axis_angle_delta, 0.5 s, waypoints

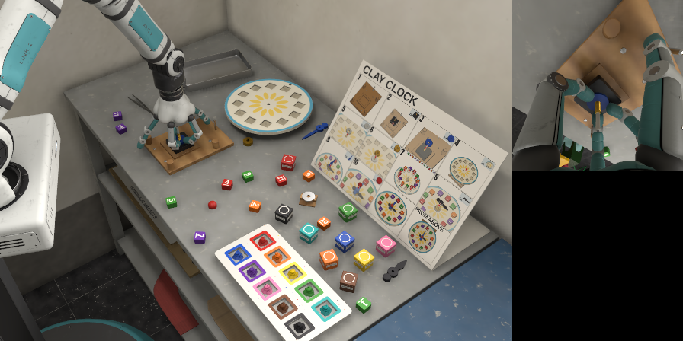R 420 377 813, 0 0 -100, 31 -95 0, 28, tips 0 -22 132, 97 -31 141, 13 17 133, -12 18 133, -98 -31 141. Base. Camera 419 -855 1838, 12 72 -69, 98 -19 -3

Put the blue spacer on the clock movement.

rotation: 0.74 0.09 -0.66 0.5; gripper: 3.4; thumb: 0.0 -0.4 0.0; index: 0.4 -0.1 -0.3; middle: 0.2 0.4 0.0; ring: -0.3 0.4 0.0; little: -0.4 -0.2 -0.3
